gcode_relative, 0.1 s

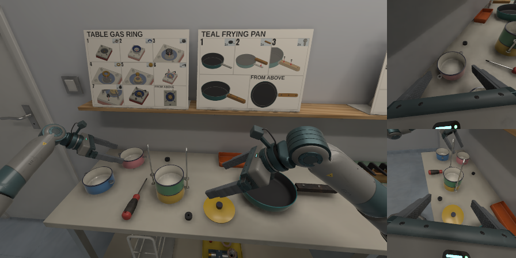R 530 -40 183, 29 65 -70, 91 -41 0, 128. L 752 437 84, 48 -60 -64, -78 -63 0, 128. Base. Head 5 28. Camera 146 9 563, 88 8 -47, 9 -100 0

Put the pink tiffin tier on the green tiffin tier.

T2 G91 G1 X5.5 Y-7.6 Z-9.0 A0.0 B-0.5 C0.5 S128.0
